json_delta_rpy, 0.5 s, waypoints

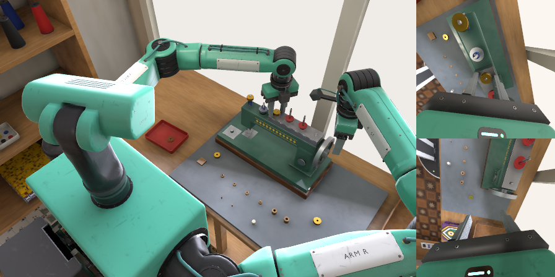R 625 -217 334, 0 0 -100, 91 40 0, 68. L 681 24 259, 0 1 -100, 86 -51 -1, 34. Base. Camera -33 -382 1068, 44 47 -76, 68 -73 -6

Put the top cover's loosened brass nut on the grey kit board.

{"right": {"position": {"x": -0.2, "y": 0.1, "z": 0.2}}, "left": {"position": {"x": 0.5, "y": -0.1, "z": -0.7}, "rotation": {"roll": -0.4, "pitch": 0.5, "yaw": -64.4}}, "base": {"forward": -0.1, "left": 0.0, "turn_left": 0.0}}
